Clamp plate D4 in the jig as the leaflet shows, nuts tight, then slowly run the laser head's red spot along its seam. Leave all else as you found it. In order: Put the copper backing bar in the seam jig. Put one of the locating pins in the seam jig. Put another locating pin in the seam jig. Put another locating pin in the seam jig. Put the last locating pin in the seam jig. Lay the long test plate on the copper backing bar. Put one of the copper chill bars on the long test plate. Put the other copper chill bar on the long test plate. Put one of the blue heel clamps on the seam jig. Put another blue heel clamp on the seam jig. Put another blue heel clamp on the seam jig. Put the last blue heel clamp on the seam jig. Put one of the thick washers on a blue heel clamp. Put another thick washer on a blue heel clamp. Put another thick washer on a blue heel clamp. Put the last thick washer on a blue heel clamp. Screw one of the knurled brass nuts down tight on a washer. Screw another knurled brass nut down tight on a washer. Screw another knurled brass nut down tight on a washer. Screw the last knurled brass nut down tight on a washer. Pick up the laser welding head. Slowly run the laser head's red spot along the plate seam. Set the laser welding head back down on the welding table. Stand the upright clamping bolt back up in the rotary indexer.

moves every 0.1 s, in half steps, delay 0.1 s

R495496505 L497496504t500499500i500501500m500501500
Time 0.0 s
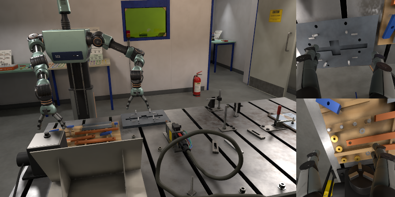C520 R350649543500600500600500505126t500425646i512574647m488574647e317563611 L477649612500600500400500495126t500575645i512426647m488426647e475569689

R488498502e495474489 L494498501500498502500t500491500i500509500m500509500
R478498501e491454479 L486498496499498506500t500488500i500512500m500512500
R480496501 L483498494499496508500t500489500i500511500m500511500
R489496505 L483498494499496508500t500491500i500511500m500511500
L485498494497496508500t500493500i500511500m500511500
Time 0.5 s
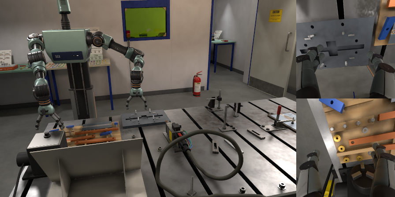C520 R348649542500600500600500505126t500425646i512574647m488574647e316556608 L474649611496600500400495493107t500563646i512438647m488438647e475571689

L490498499t500494500i500511500m500511500
Lt500494500i500511500m500511500
Lt500494500i500511500m500511500
L498496502t500493500i500510500m500510500
Lt500492500i500505500m500505500
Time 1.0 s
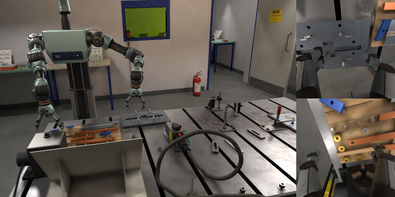C520 R348649542500600500600500505126t500425646i512574647m488574647e316556607 L473649610493600498401493492082t500554646i512454647m488454647e474572689

Lt500491500i500504500m500504500
L497496504t500491500
L495496505t500498500i500506500m500506500
Lt500499500i500501500m500501500
L497496504t500496499i500503499m500503499
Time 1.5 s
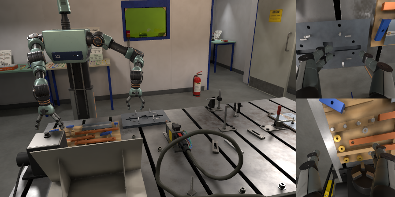C520 R348649542500600500600500505126t500425646i512574647m488574647e316556607 L472649610493600499401493492065t500544646i512461647m488461647e474571689

Lt500487498i500508499m500508499
Lt500500499i500499500m500499500
Rt500502500i500498500m500498500 L498496502500498500500t500501500
R493498505t500511500i500489500m500489500 L486496496499496506500t500505501
Rt500512500i500488500m500488500 L473496488498494514500i500497500m500497500
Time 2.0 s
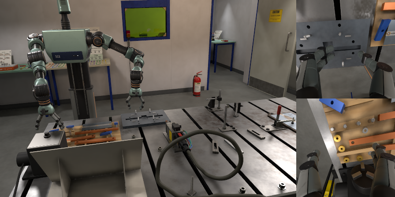C520 R348649542500600500600500505126t500425646i512573647m488573647e316556607 L472649610493600499401493491059t500540645i512463647m488463647e474571689

Rt500511499i500489499m500489499 L475498489498494512500
Rt500508499i500490499m500490499
Rt500506500i500489500m500489500
Rt500506500i500488500m500488500
Rt500506500i500487500m500487500
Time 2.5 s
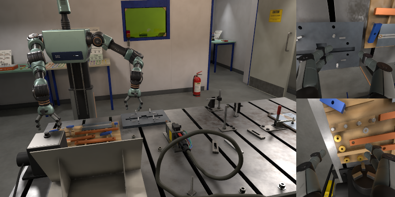C520 R347649542500600500600500505097t500441645i512556646m488556646e316556607 L468649608486599497402486488064t500541646i512460647m488460647e473574688

Rt500507500i500488500m500488500
Rt500508500i500488500m500488500
Rt500508500i500488500m500488500
Rt500509500i500488500m500488500
R496496503500498500500t500509500i500488500m500488500
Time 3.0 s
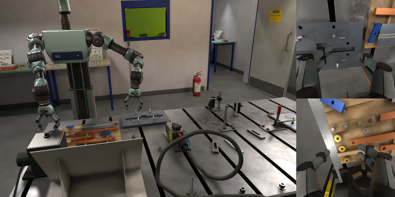C520 R347649542500600500600500505070t500451646i512538647m488538647e316556607 L469649608486599497402486488064t500541646i512460647m488460647e473574688

R494496501t500509500i500495500m500495500
R492498501500498498500t500511500i500495500m500495500
R490500501500496498500t500512500i500497500m500497500e495532509
R486498498t500512500e494540513
R482500500500494500500t500504499i500495499m500495499e494542517
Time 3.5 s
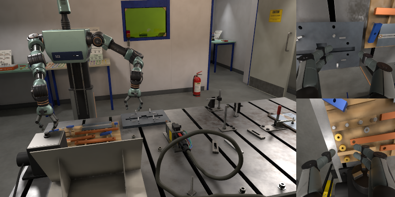C520 R346649541500600501600500507042t500468646i512527647m488527647e315560608 L469649608486599497402486488064t500541646i512460647m488460647e473574688

R480498501498494498500t500501500i500499500m500499500e492544513
R475498503498494498500t500504499i500498499m500498499e492546517
R471498506500494500500t500511498i500494499m500494499e489542521
R466498510500494500500t500500501i500501500m500501500e489544521
R464496511500494500500t500499501i500502501m500502501
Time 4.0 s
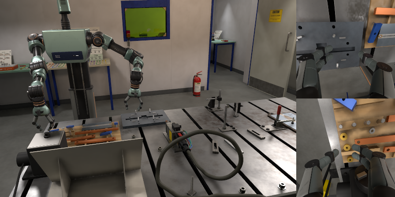C520 R340650541501600501599499513028t500477644i512522646m488522646e313572613 L468649608486599497402486488064t500541646i512460647m488460647e473574688

R464494515500494500500
R461494519500494500500
R461494523500494502500
R463492523500496502500
R465492524500496502500
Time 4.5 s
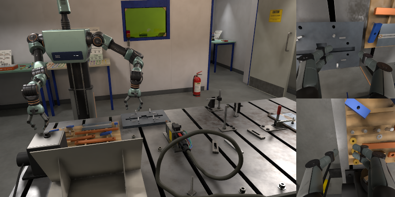C520 R331649545501600500598499518034t500474646i512525647m488525647e310585621 L468649608486599497402486488064t500541646i512460647m488460647e473574688

R467494524
R473494523500496500500
R477494519
R482494516
R487496510
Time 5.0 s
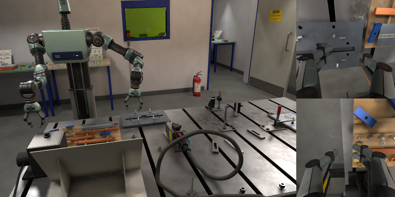C520 R324647550500600500598500521034t500474646i512525647m488525647e308593628 L469649608486599497402486488064t500541646i512460647m488460647e473574688

hold
hold
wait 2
R497498504
R497496506500498500500
hold
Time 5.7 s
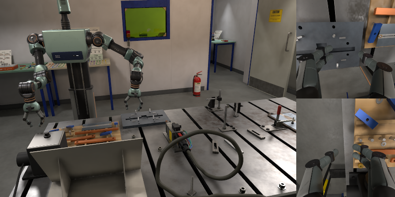C520 R323647551500600500598500521034t500474646i512525647m488525647e308594629 L469649608486599497402486488064t500541646i512460647m488460647e473574688

hold
R489498505 L496496501500500502500
R454498512500492500500 L483496494499498508500
R412500523500484500500 L468494484498494514500
R385502529500480500500 L455492478497492520500
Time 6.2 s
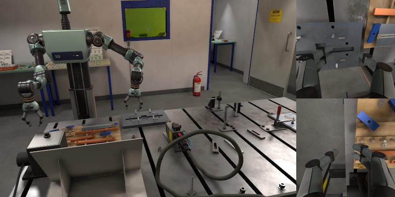C520 R321647551500600500597500522034t500474646i512525647m488525647e306595630 L468649608485599497402484488064t500541646i512460647m488460647e472575687

R374502534500478500500 L447490473497492524500
R374500534500478500500 L442486468494492527500
R374500534500476500500 L436484463494492529500
R377500532502476500500 L433478461496494532500
R372502534502476500500 L425472454496496534500
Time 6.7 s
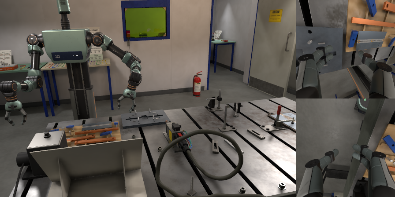C520 R287647560500600500590500543034t500474646i512525647m488525647e284604638 L453646599462592492410461482064t500541646i512460647m488460647e467583683

R372502534500478500500 L420464451493496535500
R372502534500478500500 L416458451493498537500
R375500532500478500500 L416450452493500539500
R379500532500478500500 L416446452493502539500
R376500534500478500500 L417440453493504539500
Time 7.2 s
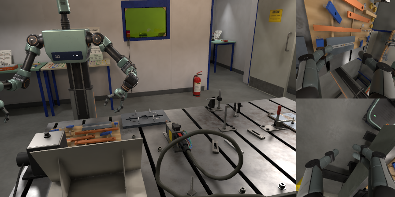C520 R253648568500600500579500561034t500474646i512525647m488525647e255602646 L431636585434574486428433483064t500541646i512460647m488460647e458592672

R379500532500478500500 L417434453493506539500
R383500531500478500500 L419428457493508539500
R400500527500480500500 L422424461491508537500
R437500520 L426420464491510535500
L431420471491512535500
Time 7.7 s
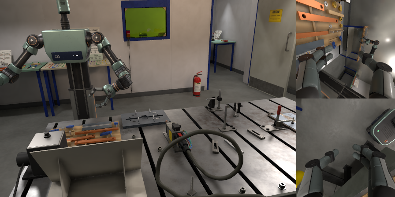C520 R222649575500600501565500576034t500474646i512525647m488525647e233591654 L409618572412545486456411492064t500541646i512460647m488460647e446597659

R500498502 L439422476492512533500
L444424479492512529500
L448426483492512527500
L453432488493512525500
L459438491493512523500
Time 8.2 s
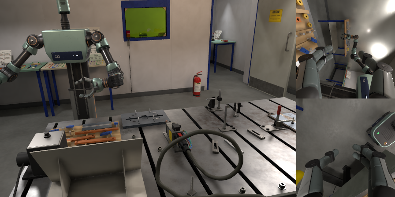C520 R219649576500600501564500577034t500474646i512525647m488525647e232590655 L392597565402517495483402502064t500541646i512460647m488460647e436597646

L467446494494510517500
L484468500497506510500
L498488502
L502496502500500502500
hold
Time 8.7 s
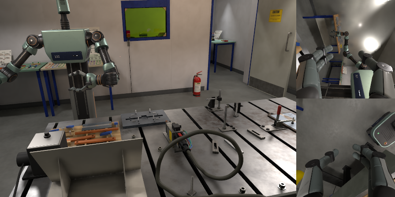C520 R219649576500600501564500577034t500474646i512525647m488525647e232590655 L385586564400505502496400507064t500541646i512460647m488460647e431596640

hold
hold
R502498502 L502500502
R504498503 L504500503
hold
hold
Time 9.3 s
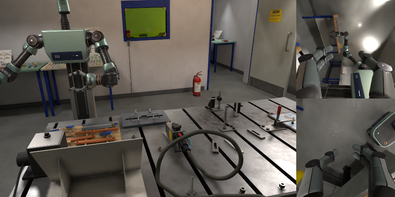C520 R219649576500600501564500577034t500474646i512525647m488525647e232590655 L385586563400504502496400507064t500541646i512460647m488460647e431596640

hold
hold
B499503505
B498508515
B496515527
B495521537
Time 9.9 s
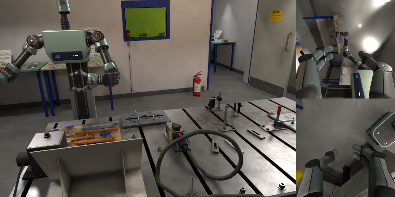C520 R221649575500600501564500577034t500474646i512525647m488525647e234590653 L386586564400504501496400507064t500541646i512460647m488460647e433596643

B493526546
L507500505 B492531556
B490535563
B489538569
B487541576
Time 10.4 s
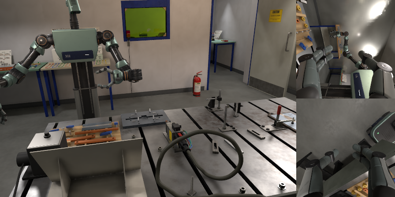C520 R262649560499600501548500588034t500474646i512525647m488525647e258590639 L426586580402504482495400506064t500541646i512460647m488460647e456596665

B487543578
B487545581
B487544579
B486544581
B487541576
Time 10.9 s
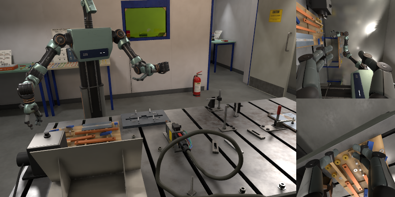C520 R327649552499600500520500598034t500474646i512525647m488525647e301590627 L479586619411504454493400504064t500541646i512460647m488460647e483596709

B488540573
B489537567
B491533561
B493527551
B494523542
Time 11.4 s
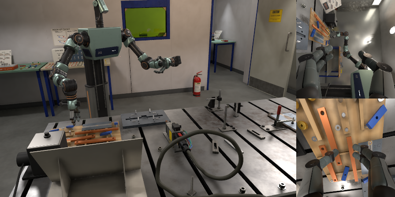C520 R385649562499600500495500600034t500474646i512525647m488525647e340590627 L515586666426504433493400503064t500541646i512460647m488460647e495596753

B495518532
B497512523
B499506511
hold
R497502496500498498500
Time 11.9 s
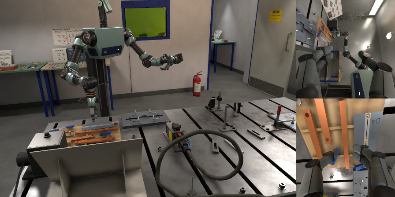C520 R408648570499600500484500599034t500474646i512525647m488525647e356590630 L525586687434504425492400502064t500541646i512460647m488460647e496596771

hold
hold
hold
hold
hold
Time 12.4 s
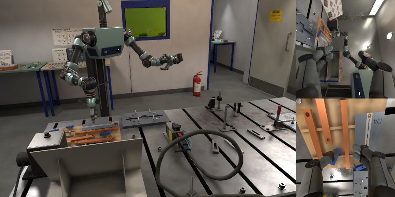C520 R408649569500600500483500599034t500474646i512525647m488525647e356590630 L525586686434504425492400502064t500541646i512460647m488460647e497596771

hold
R498520502
R496542503
R497552504
R497548504
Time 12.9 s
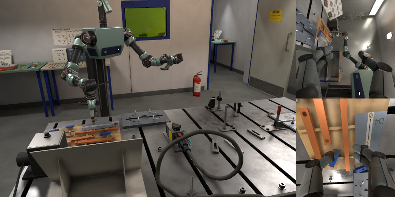C520 R408652569500600500483500599034t500474646i512525647m488525647e357592631 L525586686434504425492400502064t500541646i512460647m488460647e497596771

R498528502
hold
hold
hold
hold
R513518506
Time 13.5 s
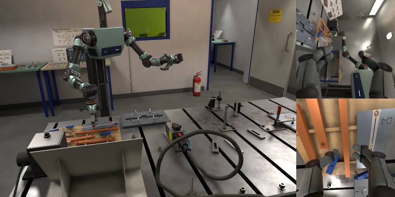C520 R407660569500600500483500599034t500474646i512525647m488525647e359594632 L525586686434504425492400502064t500541646i512460647m488460647e497596771

R525538507
R523546507500498500500
R508540503
R500524502
R497508504
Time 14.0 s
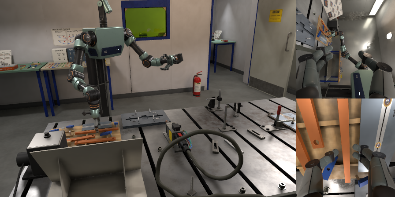C520 R411669570500600500482500598034t500474646i512525647m488525647e366596634 L525586686434504425492400502064t500541646i512460647m488460647e497596771

hold
hold
Rt500505500i500496500m500496500
Ri500495500m500495500
Rt500506500i500495500m500495500
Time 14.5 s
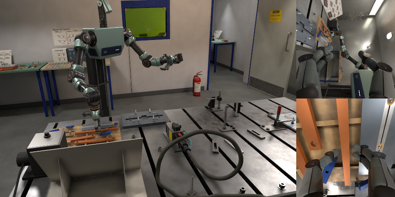C520 R411671570500600500482500598034t500474646i512525647m488525647e366597634 L525586686434504425492400502064t500541646i512460647m488460647e497596771

Rt500506500i500495500m500495500
Rt500505500i500495500m500495500
Rt500505500i500495500m500495500
Rt500501500i500495500m500495500
Ri500498500m500498500
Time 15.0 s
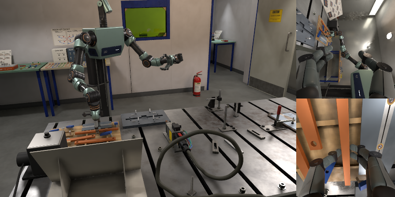C520 R411671570500600500482500598019t500482646i512518647m488518647e366597634 L525586686434504425492400502064t500541646i512460647m488460647e497596771

Rt500510496i500493497m500493497
Rt500520491i500487494m500487494
Rt500526487i500482492m500482492
hold
hold
Rm500482492
hold
hold
R500494502
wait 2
R500464502
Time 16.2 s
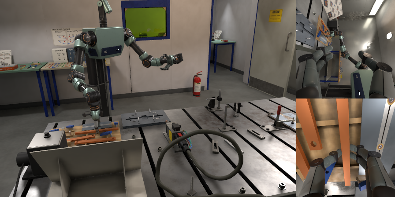C520 R411671570500600500482500598014t500484645i512515646m488515646e366597634 L525586686434504425492400502064t500541646i512460647m488460647e497596771

R503434504
R526420518
R553428539
R583452557
R604478568502500500500
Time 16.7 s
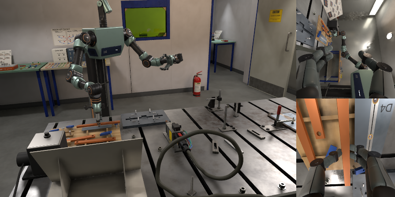C520 R415659572500600500482500598014t500484645i512515646m488515646e364596634 L525586686434504425492400502064t500541646i512460647m488460647e497596771

R613492574
R615494574
R609494573502502500500
R607494575
R609494575
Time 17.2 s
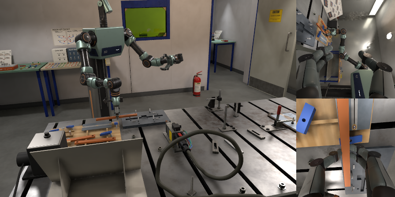C520 R445656592499600501483499599014t500484645i512515646m488515646e387603645 L525586686434504425492400502064t500541646i512460647m488460647e497596771

R607494573
R611494573
R606496568
R589512560502500498500
R572530550
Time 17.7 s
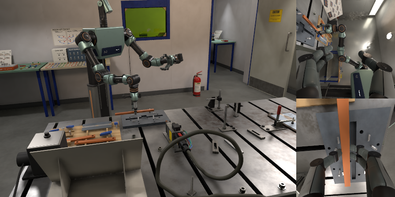C520 R474656611499600502483498599014t500484645i512515646m488515646e411600658 L525586686434504425492400502064t500541646i512460647m488460647e496596771

R540550530
R516554514
R498534502
hold
R496494499t500523489i500481492
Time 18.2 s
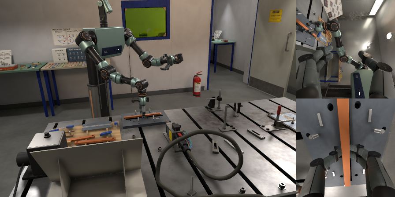C520 R485668618499600503483497599014t500484645i512515646m488515646e419595660 L525586686434504425492400502064t500541646i512460647m488460647e496596771

hold
hold
hold
R496494499
hold
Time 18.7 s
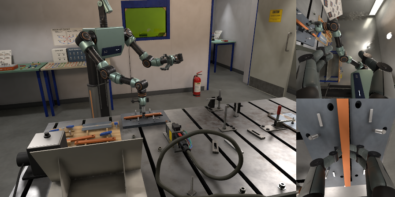C520 R485668618500600503483497599014t500484645i512515646m488515646e419595660 L525586687434504425492400502064t500541646i512460647m488460647e496596771

R496494499
hold
hold
R507496509499498508500
R514498516498494512500
R512498514
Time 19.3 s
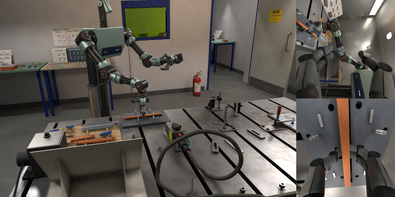C520 R485668618498600503483497598014t500484645i512515646m488515646e421594659 L525586686434504425492400502064t500541646i512460647m488460647e496596771

R501500506498498502500
R496500501
R496500501500500500500
R500496502
R506494503
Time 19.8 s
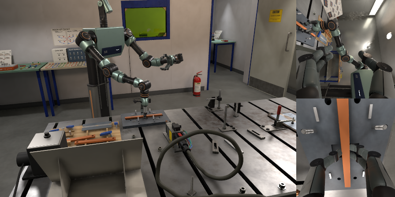C520 R487670620494600502481497598014t500484645i512515646m488515646e424591659 L525586686434504425492400502064t500541646i512460647m488460647e496596771

R504496503500500498500
R500496502
R496496501501500496500
R496498501
hold
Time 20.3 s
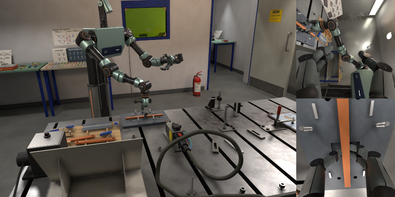C520 R488670620495600502481497598014t500484645i512515646m488515646e424590659 L526586686434504425492400502064t500541646i512460647m488460647e496596771

R496496501
hold
hold
R494502501
R492506501500500502500
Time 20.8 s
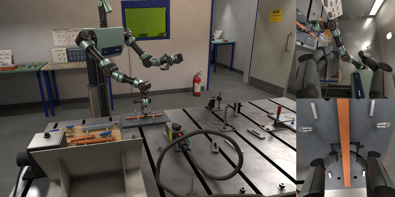C520 R488671620496600502481497598014t500484645i512515646m488515646e424590659 L525586687434504425492400502064t500541646i512460647m488460647e496596771

hold
hold
hold
R492496501
hold
R496496501
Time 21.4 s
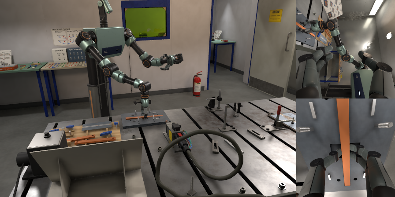C520 R488672620496600502480497598014t500484645i512515646m488515646e425590658 L526586687434504425492400502064t500541646i512460647m488460647e496596771

hold
R498496502
R500496502
hold
hold
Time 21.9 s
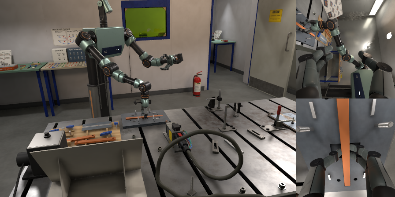C520 R488672620495600502480497598014t500484645i512515646m488515646e425589658 L525586687434504425492400502064t500541646i512460647m488460647e496596771

hold
R498496502
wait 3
R500494502498500498500
R500494502499500496500
R500494502501502496500
hold
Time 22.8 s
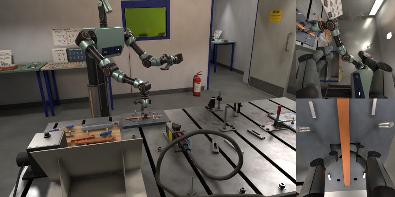C520 R488672620496600502480498598014t500484645i512515646m488515646e425590659 L525586686434504425492400502064t500541646i512460647m488460647e496596771

R498496502500500498500
hold
hold
R502494502500500498500
hold
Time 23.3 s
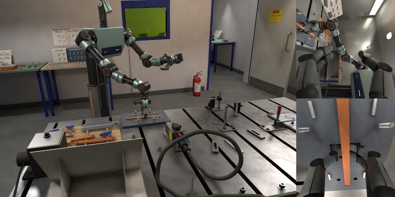C520 R488672620498600502480497598014t500484645i512515646m488515646e424591659 L525586686434504425492400502064t500541646i512460647m488460647e496596771

R504494503
hold
hold
R502494502
hold
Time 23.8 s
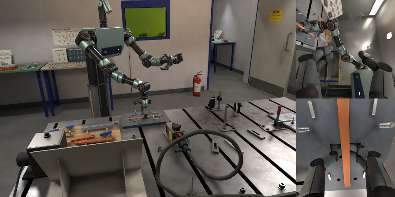C520 R488672620498600503480497598014t500484645i512515646m488515646e424590658 L525586686434504425492400502064t500541646i512460647m488460647e496596771

R500494502500502498500
hold
hold
R502498502t500518492i500485494m500487495
Rt500506498i500495498m500495499
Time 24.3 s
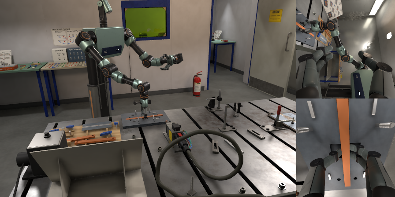C520 R488672620499600503481497598014t500484645i512515646m488515646e423591659 L525586686434504425492400502064t500541646i512460647m488460647e497596771

Rt500499500i500501500m500501500
R502492502t500498500i500502500m500502500
R502464502t500497500i500503500m500503500
R501434504t500496500i500504500m500504500
R499420504t500493500i500506500m500506500
